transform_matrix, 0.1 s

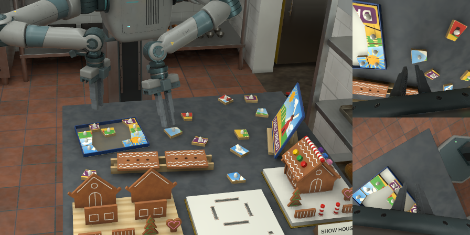R 480 -309 75, 0 0 -100, -66 75 0, 22. L 672 -103 62, 37 6 -93, -18 98 0, 22. Base. Camera 2128 -719 1048, -78 35 -52, 39 92 3
right matrix: -0.750 -0.661 -0.003 0.480 -0.661 0.750 -0.002 -0.309 0.004 0.001 -1.000 0.075; gripper: 0.022
left matrix: -0.911 -0.181 0.369 0.672 -0.170 0.983 0.064 -0.103 -0.375 -0.004 -0.927 0.062; gripper: 0.022
base: 0.000 0.000 0.000

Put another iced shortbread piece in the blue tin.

right matrix: -0.344 -0.939 -0.003 0.500 -0.939 0.344 -0.002 -0.241 0.003 0.002 -1.000 0.072
left matrix: -0.894 -0.300 0.332 0.666 -0.279 0.954 0.110 -0.017 -0.350 0.005 -0.937 0.062
